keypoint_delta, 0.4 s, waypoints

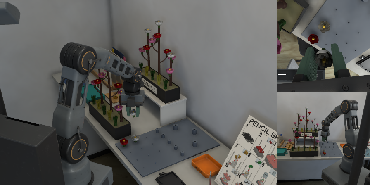R -52 845 1361, 1 100 0, 98 -1 -17, 29. Camera 1816, -2 48 88, 100 3 0

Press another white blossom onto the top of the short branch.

R464433555503499497494500500
